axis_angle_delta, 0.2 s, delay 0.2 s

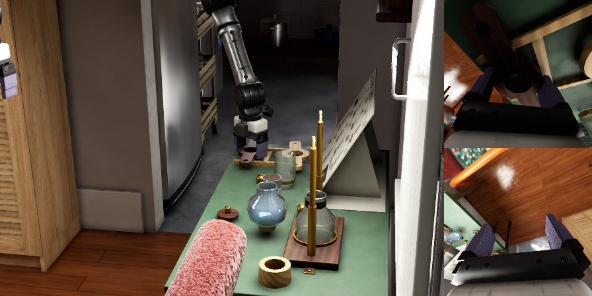R 537 12 379, 0 0 -100, 0 -100 0, 94. L -161 332 26, 0 0 -100, 35 94 0, 79. Base. Camera 1733 1199 845, -83 -42 -36, -44 90 -3

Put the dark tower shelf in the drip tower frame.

left position: 1.0 0.6 4.2; gripper: 6.6
base: 0.0 0.0 0.0
